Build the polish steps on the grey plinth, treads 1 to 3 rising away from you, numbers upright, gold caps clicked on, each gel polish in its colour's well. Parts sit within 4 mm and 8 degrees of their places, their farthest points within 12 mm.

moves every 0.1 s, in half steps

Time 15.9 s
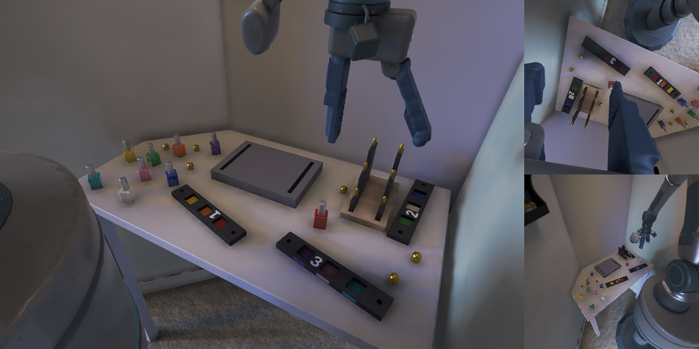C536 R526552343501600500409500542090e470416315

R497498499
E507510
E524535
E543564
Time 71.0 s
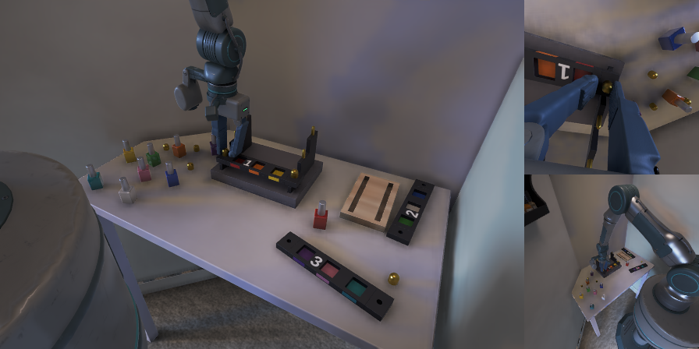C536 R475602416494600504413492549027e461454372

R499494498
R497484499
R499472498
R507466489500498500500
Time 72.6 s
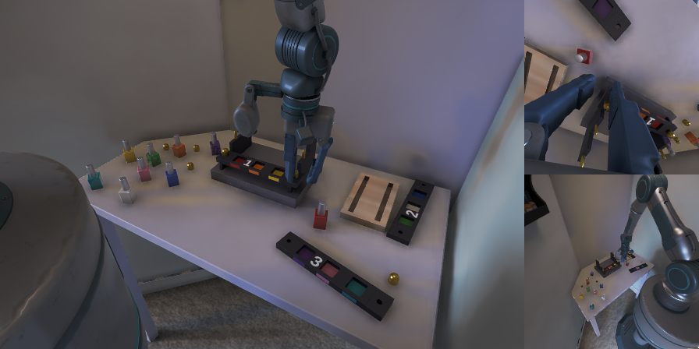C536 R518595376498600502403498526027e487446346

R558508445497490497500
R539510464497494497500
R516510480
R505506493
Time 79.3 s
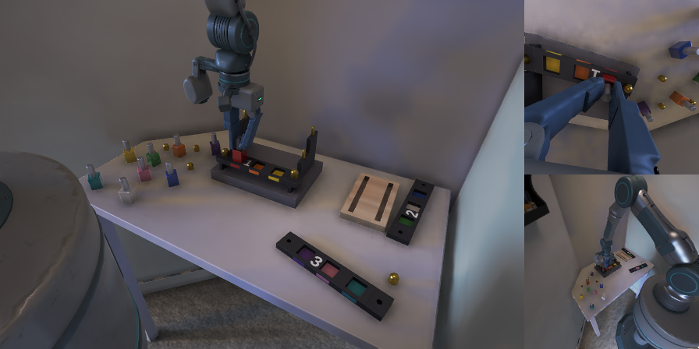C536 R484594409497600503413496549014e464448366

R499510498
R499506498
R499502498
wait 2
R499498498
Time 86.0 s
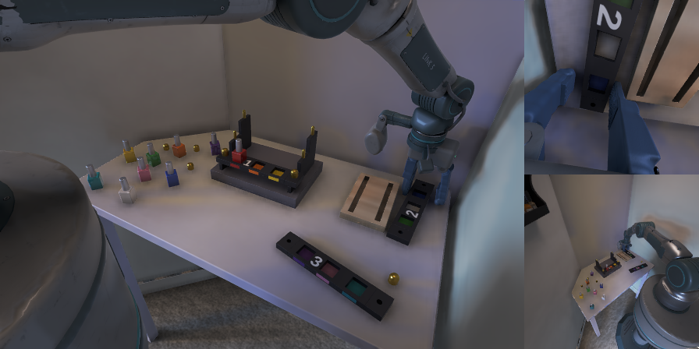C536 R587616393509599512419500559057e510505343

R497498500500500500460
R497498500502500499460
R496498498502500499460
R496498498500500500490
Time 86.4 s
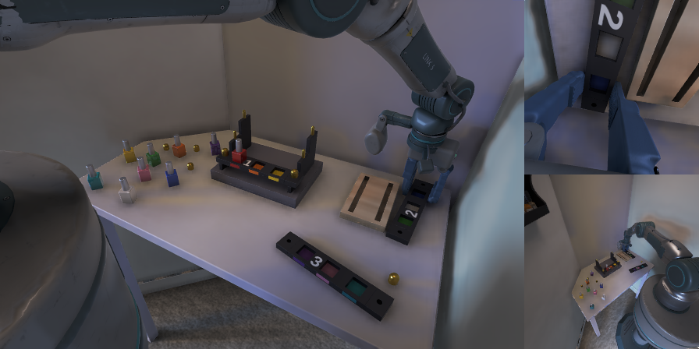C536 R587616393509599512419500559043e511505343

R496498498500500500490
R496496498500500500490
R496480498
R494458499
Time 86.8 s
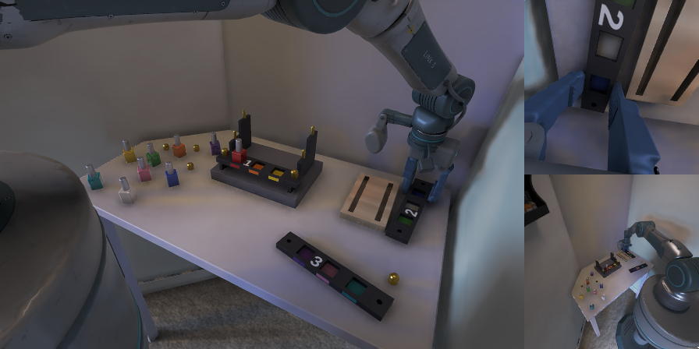C536 R587614393508599512419500559043e511504343

R487424499500506500500
R469406498498514501500
R439410499497532502500
R412430499498550504500
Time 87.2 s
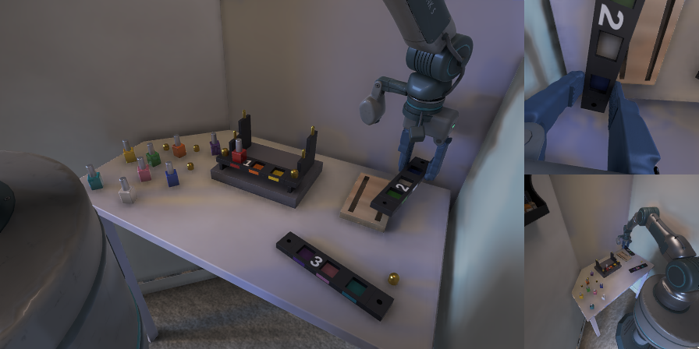C536 R578598393510599510431499572043e507482344

R400442501498560504500
R397446501497562503500
R394450503498562503500
R394454508496562503500
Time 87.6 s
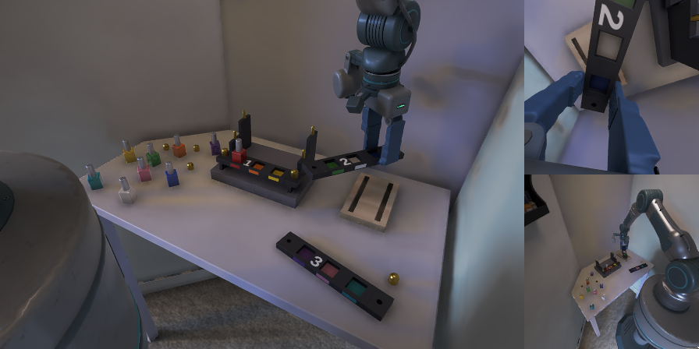C536 R559588394512599506464499593043e496460347

R394456515497562503500
R393460522498564501500
R393470529500564500500
R397480538500562498500
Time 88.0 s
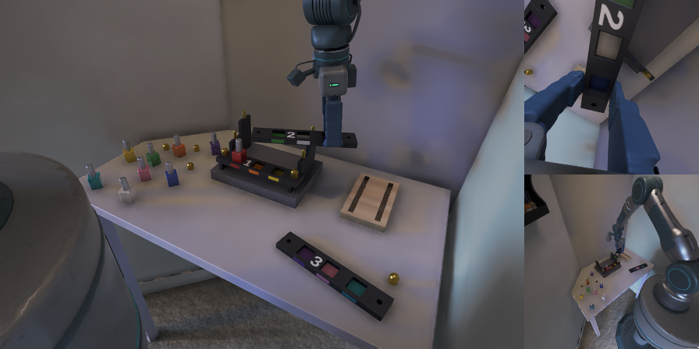C536 R534580399512599499516499599043e483448352

R406494545500562498500
R418508548499558496500
R438526536499538498500
R462536522500518500500
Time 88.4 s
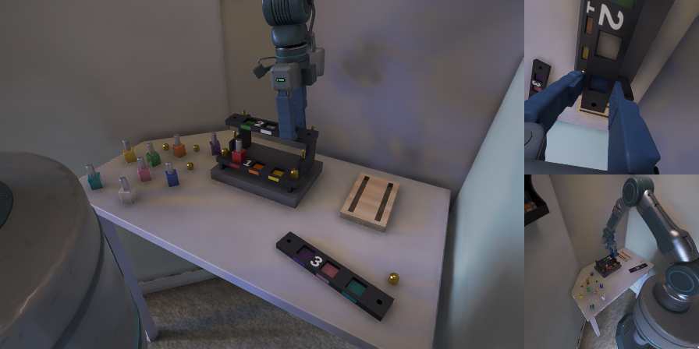C536 R520583407513599494547499588043e474448360

R483532511
R497518506
R499508503
R501504502
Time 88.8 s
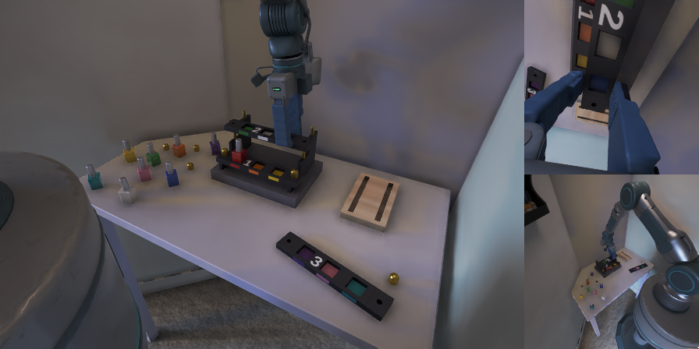C536 R518588409513599494549499587043e474452363

hold
hold
hold
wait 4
R499500498500502500500
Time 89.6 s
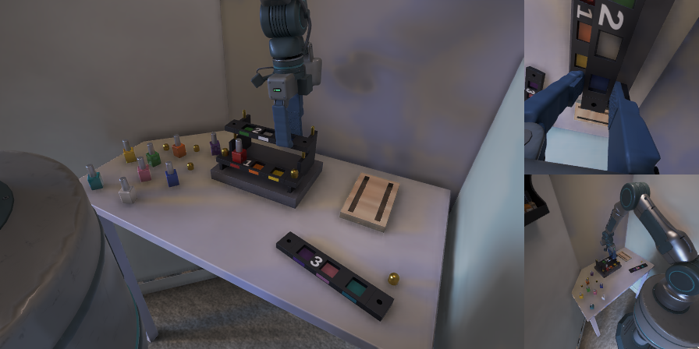C536 R519589409513599494549499587043e474453363

R499504498
R499508498
R499508498
R497508499
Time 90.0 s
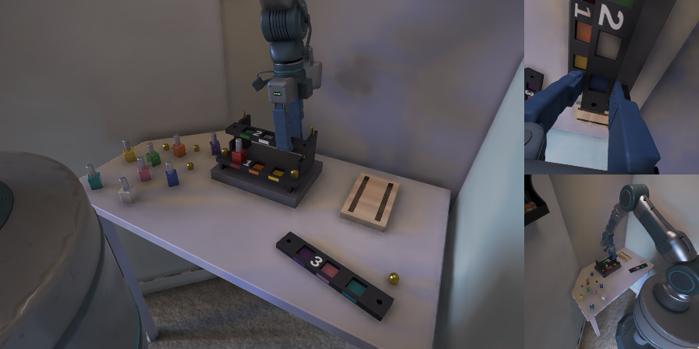C536 R519591409513599494550499587043e475454364

R497508499
R497508499
R499508498
R499508498
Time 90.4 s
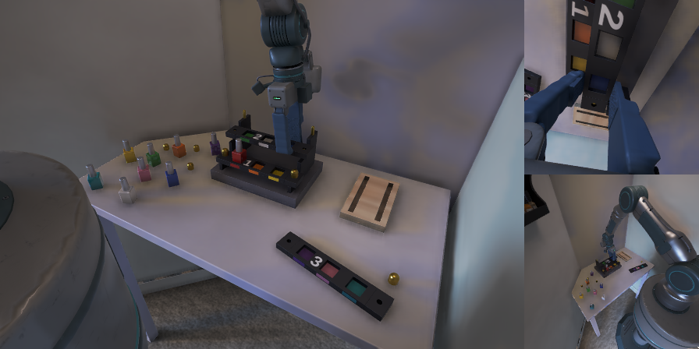C536 R519593409513599494550499587043e476456364

R498510497
R496510498
R496508498
R497504499
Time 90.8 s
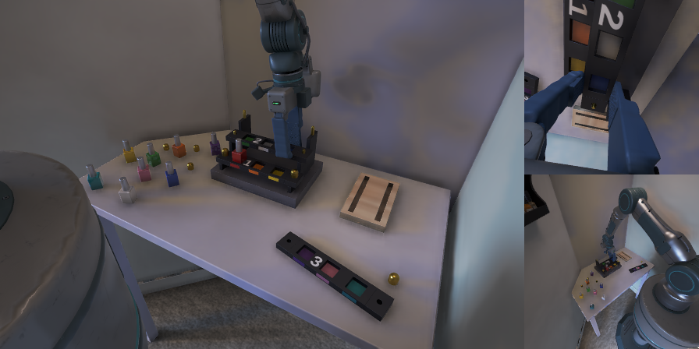C536 R519596409513599494550499587043e476457365

hold
R499500498
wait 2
R497498499
hold
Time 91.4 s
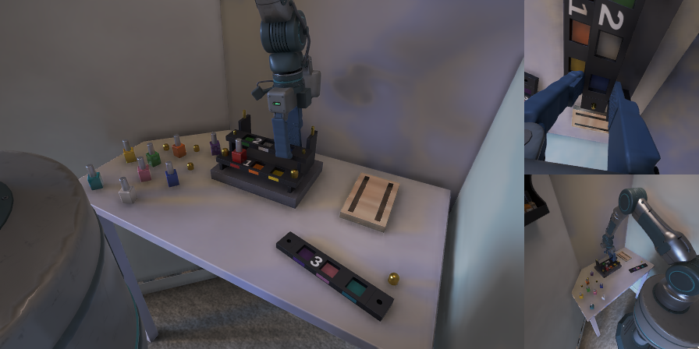C536 R519596409513599494550499587043e476458365

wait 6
R497498499500500500514
hold
hold
hold
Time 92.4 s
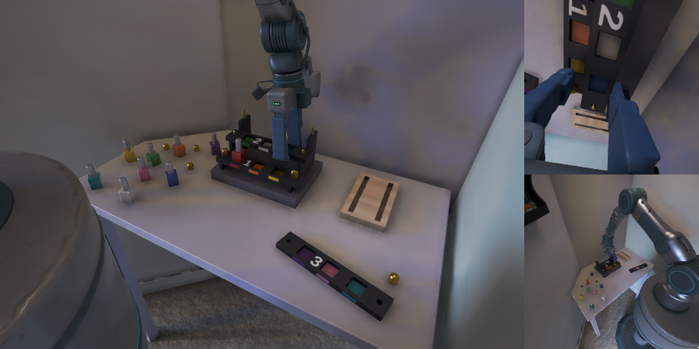C536 R519596409513599494549499587056e476458365

R499494498
R500482500
R503468501500498500500
R502458496498478501500
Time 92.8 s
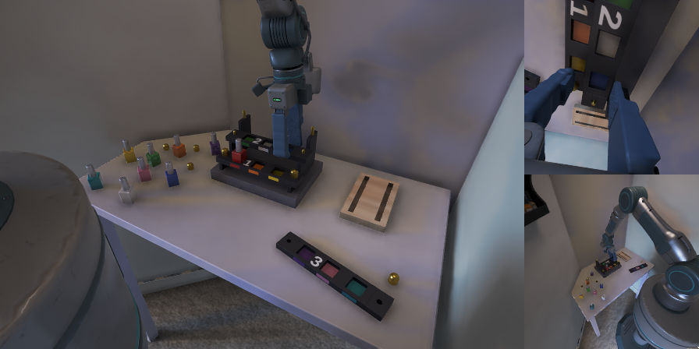C536 R519594410513599494549499587057e476456364

R500456488496456505500
R499458476494440505500
R501468461494430507500
R502480448494426508500
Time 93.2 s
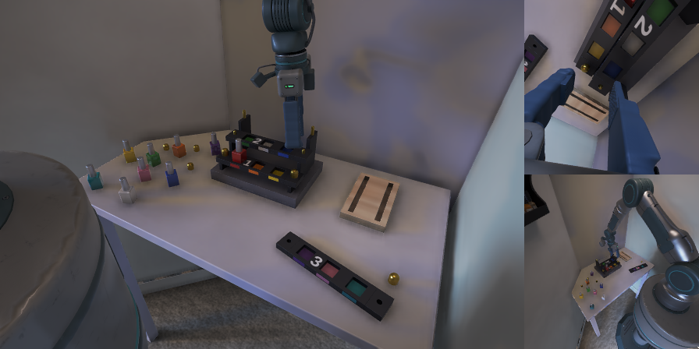C536 R519585405512599495510503599057e475448359

R504492439493426509500
R503504432494426508500
R503512427495424507500
R503518421496424507500
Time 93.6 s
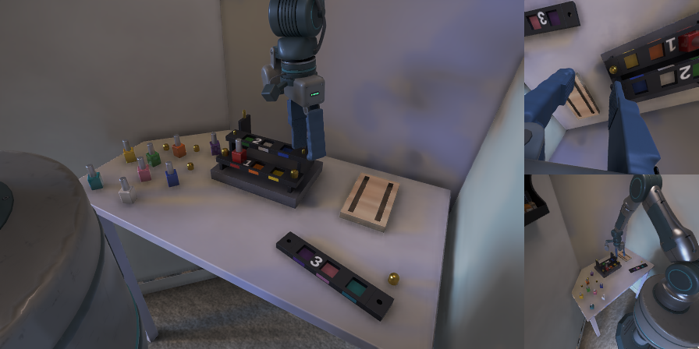C536 R521585393509600496463507593057e478444353

R504520419495424506500
R505520419497426505500
R505522418496426504500
R505522418497424505500
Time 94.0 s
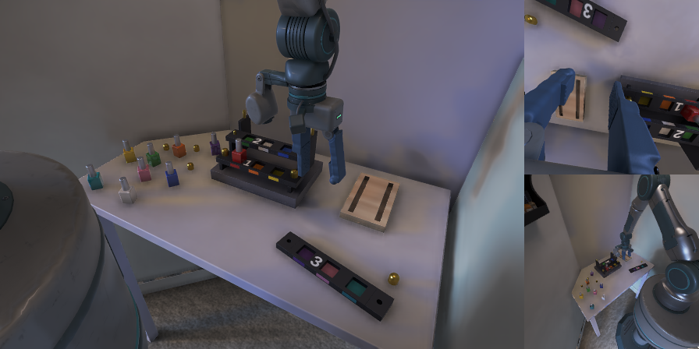C536 R522591374507600498416507553057e484443345

R503522418496424505500
R503522418498424505500
R504522418497424505500
R505522419499424504500
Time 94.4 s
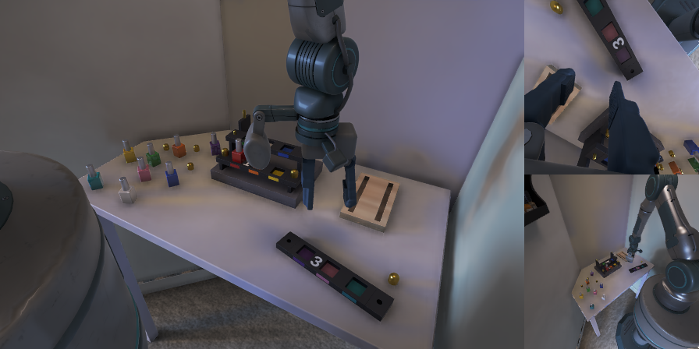C536 R524596356504600499400504500057e492444337

R504522420498424504500
R503524422500424502500
R503524426499426502500
R502522437499436502500
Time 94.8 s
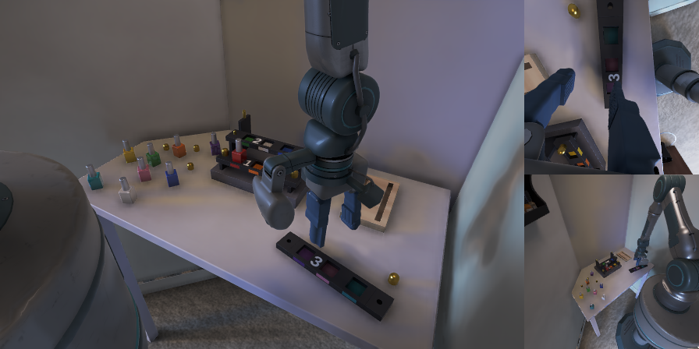C536 R525602340502600500415502447057e499447328

R502520452501450503500
R500516467499470502500
R501512479500486500500
R499508490
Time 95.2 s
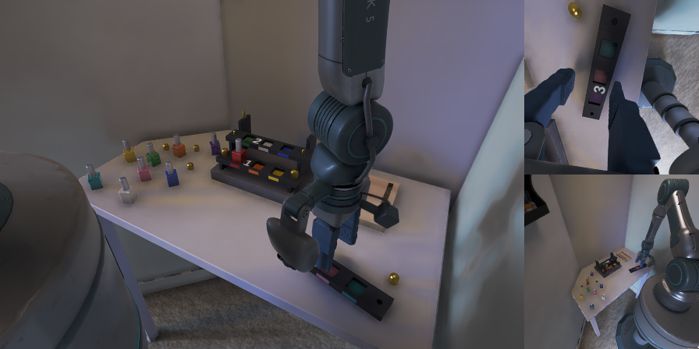C536 R526606333500600500430501428057e504450323

R497504494
hold
hold
hold
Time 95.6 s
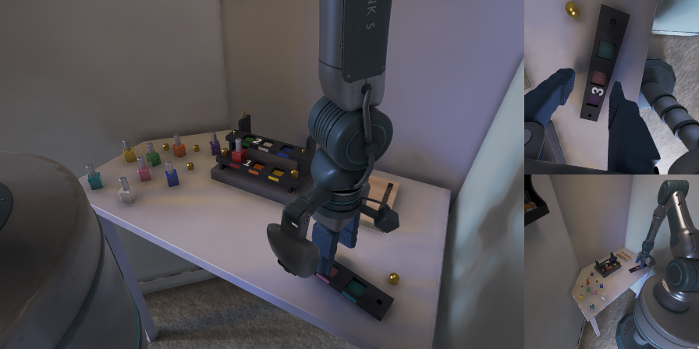C536 R526607332501600501431501428057e504451323

R499510499
R499524499
R499536501
R499542501499500499500
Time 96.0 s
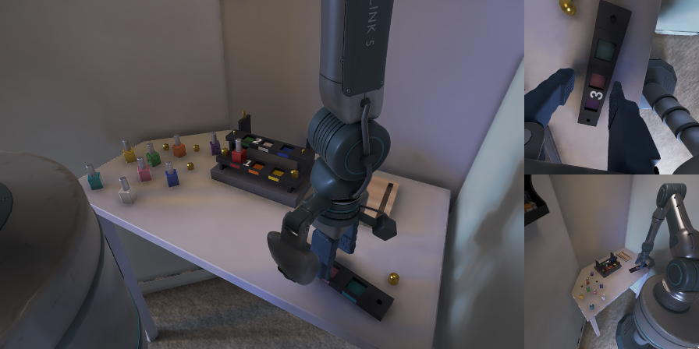C536 R526611332500600501431501428057e506455323

R499536501
R497522500
R500508500
hold
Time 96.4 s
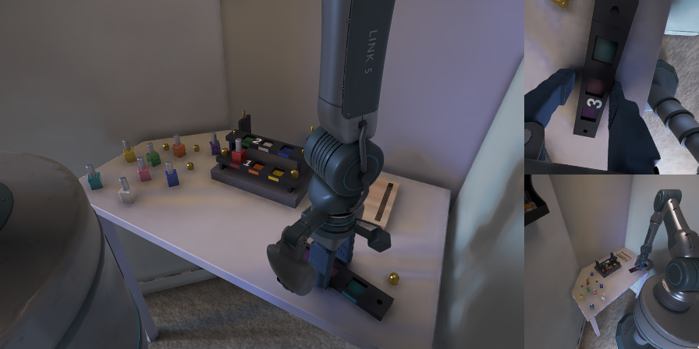C536 R526618332501600500431500428057e509460325

hold
R500500500500500500460
R500500500500500500460
R500500500501500499460
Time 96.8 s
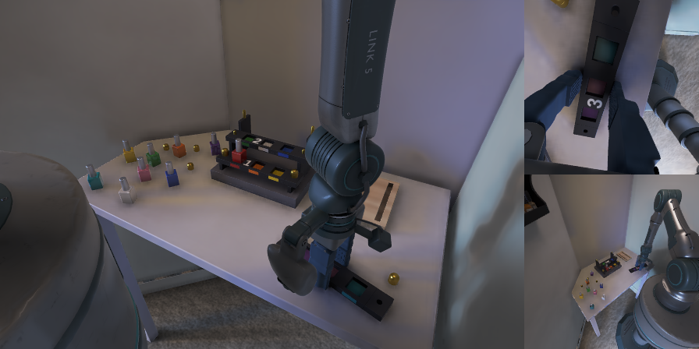C536 R526618332500600500431500428043e509460325

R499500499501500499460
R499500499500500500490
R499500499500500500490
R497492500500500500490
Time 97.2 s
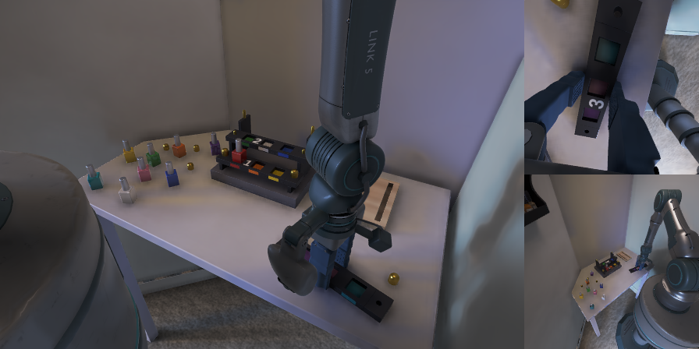C536 R526618332501600500431500428042e509460325

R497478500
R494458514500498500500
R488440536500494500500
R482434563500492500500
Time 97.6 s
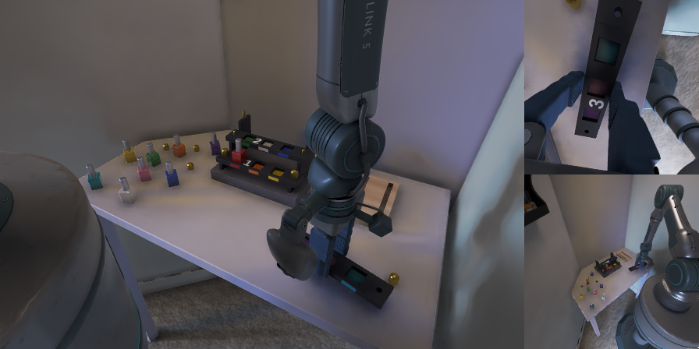C536 R526612334500600500432500427042e504454326

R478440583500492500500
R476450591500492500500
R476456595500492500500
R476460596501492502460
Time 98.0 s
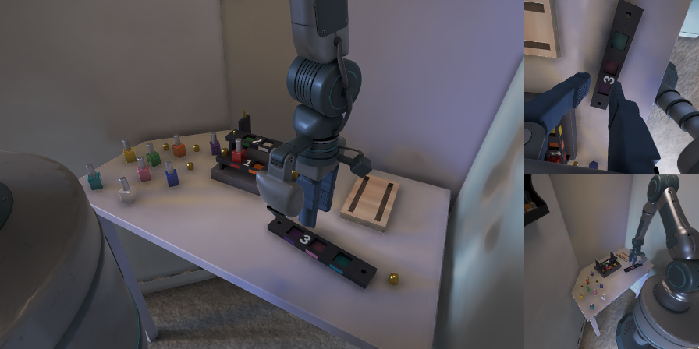C536 R521599354501600499437500422033e493446337

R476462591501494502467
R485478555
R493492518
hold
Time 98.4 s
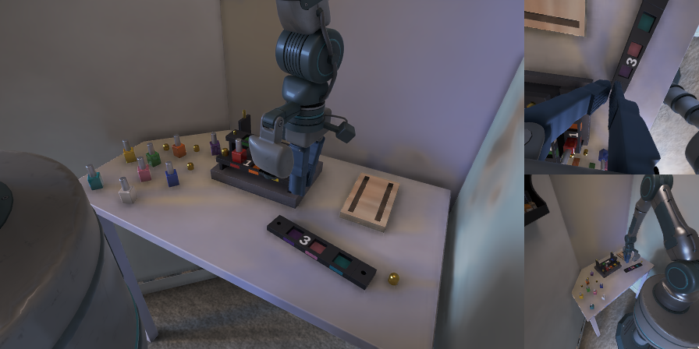C536 R518595367500600499439499421000e487444343

R499496498500500500540
R498492491500500500540
R501490479500502500540
R508506448502504499540
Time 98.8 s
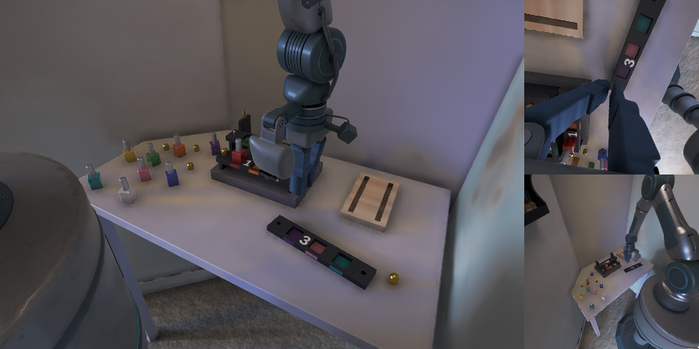C536 R518594366500600499439499421005e488443341

R514528423502506499540
R514546415502506499500
R514550422502504499500
R507540445
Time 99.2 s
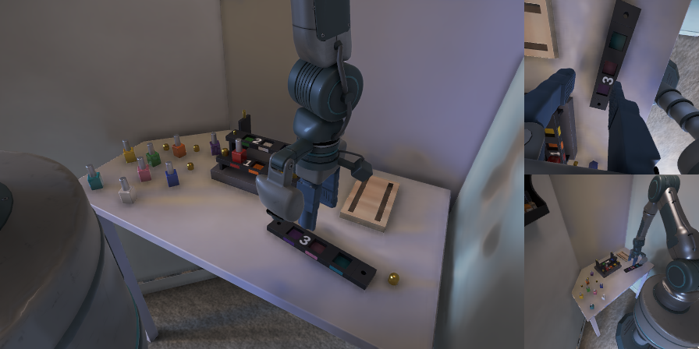C536 R521602349500600501436501423056e497448334

R504526471499502498500
R501514489
R498506494
R499502496500500500500
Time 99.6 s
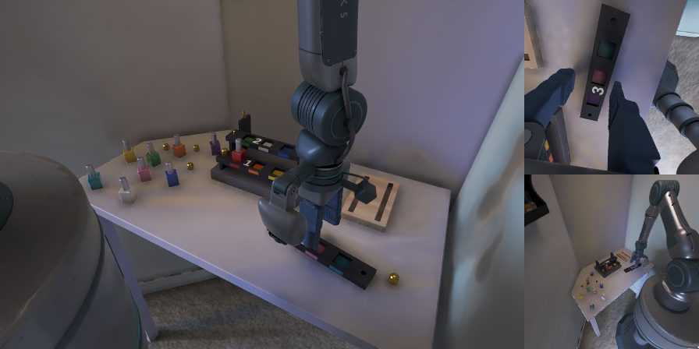C536 R522607345501600500435501424056e500451332

hold
hold
R497496500
hold
R497506500
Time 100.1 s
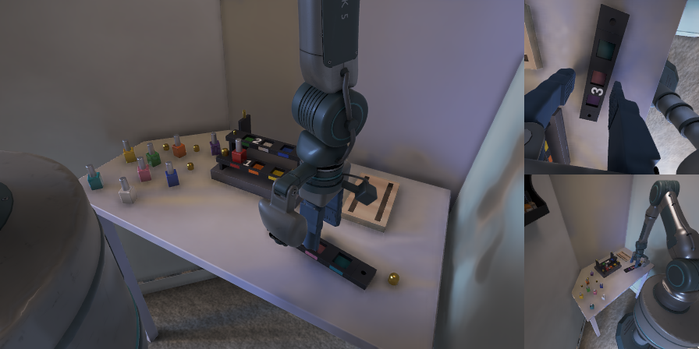C536 R522607344501600500435501424056e500451332

R498520501
R498534501
R498542501
R500536500
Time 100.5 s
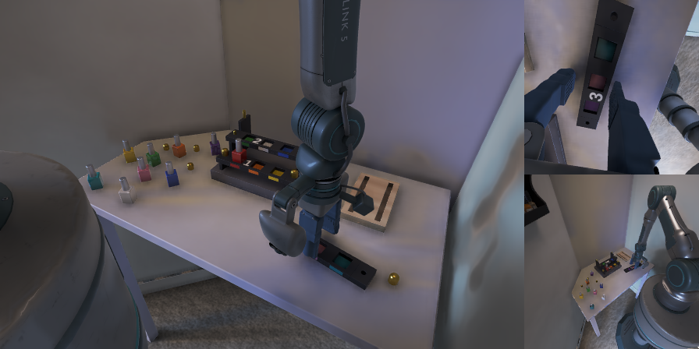C536 R523614345501600500435501424056e503457334

R500524500
R497512500
hold
hold
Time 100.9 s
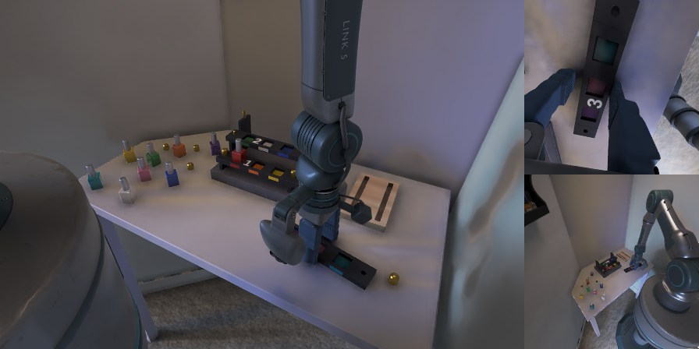C536 R523618345501600500435501424056e504461335

R498500501500500500460
R497500500500500500460
R497500500500500500460
R497500500500500500490
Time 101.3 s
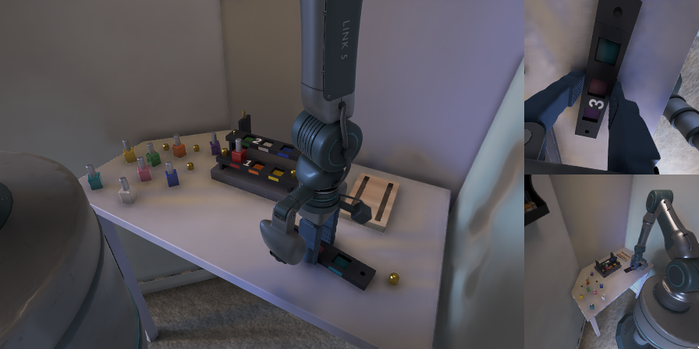C536 R523618345500600500435500424042e504461335

R499494498500500500490
R497478500500500500490
R495456507502498499500
R491430523502494499500
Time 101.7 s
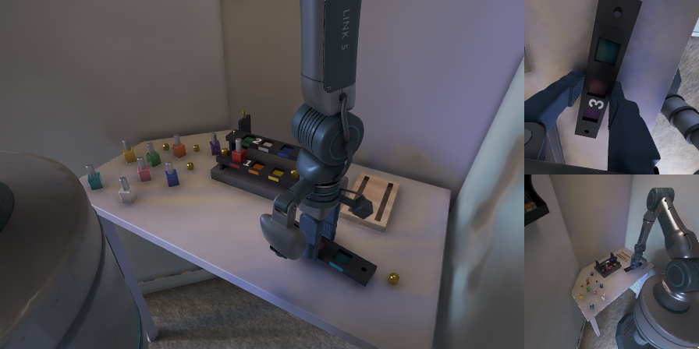C536 R523613346501600500435501424043e502457334

R488418544500494500500
R483422568498494501500
R478436582498492501500
R478450591500492500500
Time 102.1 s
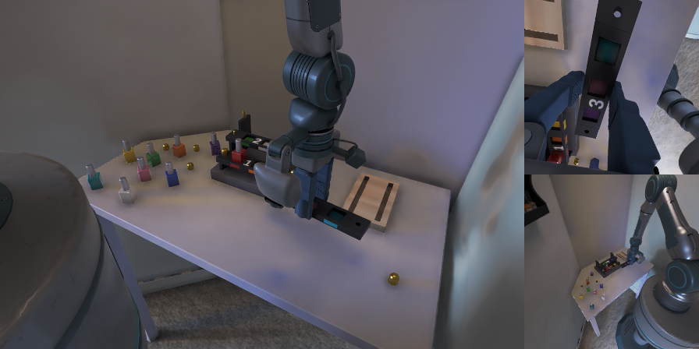C536 R520600356501600500439500421043e491445339

R477456595503494500500
R474458596501494502500
R474458598501494502500
R476460598500494500500
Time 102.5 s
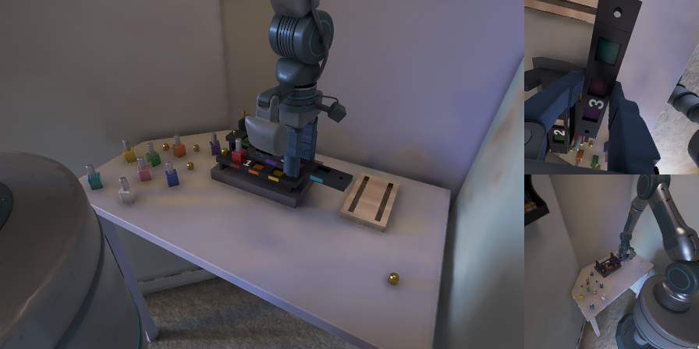C536 R515590377500600500443500418043e481442348

R477460596502494499500
R476460596503492501500
R475462597503492501500
R476464596500494500500
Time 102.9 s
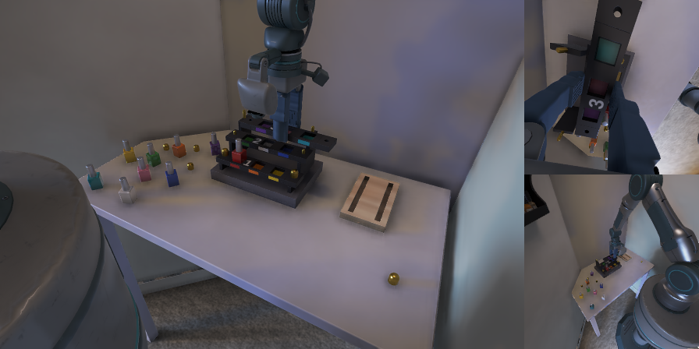C536 R509582400500600500448500415043e473442355

R477470589500494500500
R481482572
R487494549503496501500
R496504525
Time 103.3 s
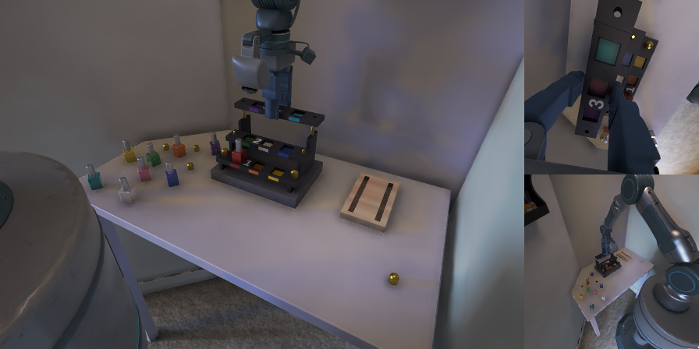C536 R506578416500600499450499413043e469445361

R500508509
R501506502
R500502500
hold
